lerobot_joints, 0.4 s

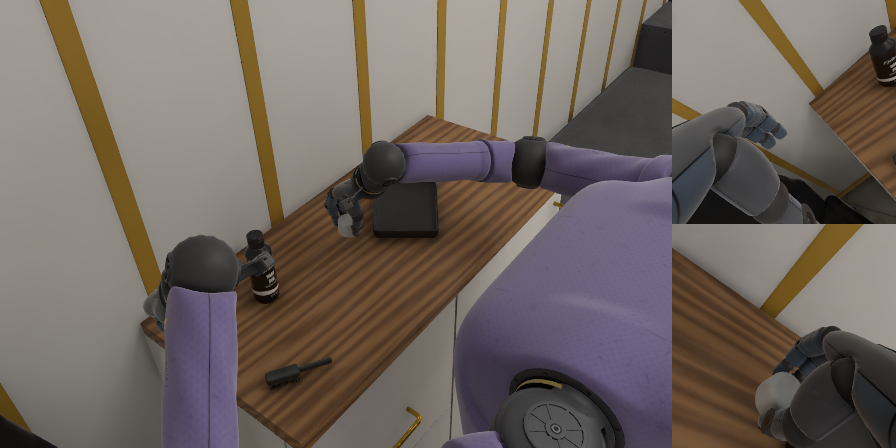R joints 84 16 -67 85 36 -96 70, 632 -79 60, 0 0 -100, 97 -23 0, 31, tips 17 16 105, 26 63 106, 7 63 106. L joints 111 72 -72 113 81 -88 41, 503 361 225, 0 0 -100, -100 0 0, 83, tips 17 11 104, 26 -92 107, 7 -92 107. Torso joints 266. Camera -34 627 822, 55 -56 -62, -75 -65 -8
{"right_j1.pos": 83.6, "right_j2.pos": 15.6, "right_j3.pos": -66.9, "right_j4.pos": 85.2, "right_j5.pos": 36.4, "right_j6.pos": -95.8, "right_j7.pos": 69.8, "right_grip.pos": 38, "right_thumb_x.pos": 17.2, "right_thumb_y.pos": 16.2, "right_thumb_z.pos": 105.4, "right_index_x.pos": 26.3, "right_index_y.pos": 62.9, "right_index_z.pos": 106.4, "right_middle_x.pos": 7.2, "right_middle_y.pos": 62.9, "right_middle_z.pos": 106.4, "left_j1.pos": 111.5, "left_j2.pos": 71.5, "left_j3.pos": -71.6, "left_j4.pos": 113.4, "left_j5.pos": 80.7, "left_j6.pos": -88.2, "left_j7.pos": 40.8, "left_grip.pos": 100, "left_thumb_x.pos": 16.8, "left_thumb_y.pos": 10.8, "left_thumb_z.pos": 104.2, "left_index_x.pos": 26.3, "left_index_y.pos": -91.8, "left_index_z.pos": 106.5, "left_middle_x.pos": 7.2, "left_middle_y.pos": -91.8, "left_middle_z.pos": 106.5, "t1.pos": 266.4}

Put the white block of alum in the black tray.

{"right_j1.pos": 80.7, "right_j2.pos": 26.9, "right_j3.pos": -63.1, "right_j4.pos": 96.9, "right_j5.pos": 36.8, "right_j6.pos": -102.6, "right_j7.pos": 74.4, "right_grip.pos": 20, "right_thumb_x.pos": 20.2, "right_thumb_y.pos": 49.1, "right_thumb_z.pos": 94.2, "right_index_x.pos": 26.3, "right_index_y.pos": 40.3, "right_index_z.pos": 97.5, "right_middle_x.pos": 7.2, "right_middle_y.pos": 49.3, "right_middle_z.pos": 102.5, "left_j1.pos": 112.2, "left_j2.pos": 71.7, "left_j3.pos": -72.5, "left_j4.pos": 113.4, "left_j5.pos": 80.9, "left_j6.pos": -87.8, "left_j7.pos": 40.8, "left_grip.pos": 100, "left_thumb_x.pos": 16.8, "left_thumb_y.pos": 10.8, "left_thumb_z.pos": 104.2, "left_index_x.pos": 26.3, "left_index_y.pos": -91.8, "left_index_z.pos": 106.5, "left_middle_x.pos": 7.2, "left_middle_y.pos": -91.8, "left_middle_z.pos": 106.5, "t1.pos": 266.9}
